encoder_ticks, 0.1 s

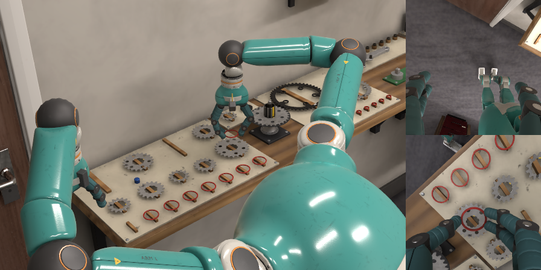R joints 119 111 -84 115 109 -89 -1, 413 -404 937, 1 5 -100, 85 53 3, 34, tips 0 -27 145, 12 24 147, -12 24 146. L joints 159 88 -94 110 -53 105 -33, 399 252 1105, 0 0 -100, 0 -100 0, 126, tips 0 75 145, 12 -74 147, -12 -74 147. Torso joints 371. Base. Camera -331 964 1913, 44 -72 -53, -87 -50 -5
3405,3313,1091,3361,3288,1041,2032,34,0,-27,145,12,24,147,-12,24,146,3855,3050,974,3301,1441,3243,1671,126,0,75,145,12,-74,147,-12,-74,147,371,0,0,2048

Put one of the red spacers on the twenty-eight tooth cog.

3404,3363,1115,3296,3300,985,1931,19,0,-20,144,12,19,145,-12,19,145,3855,3049,974,3301,1441,3244,1671,126,0,75,145,12,-74,147,-12,-74,147,371,0,0,2048
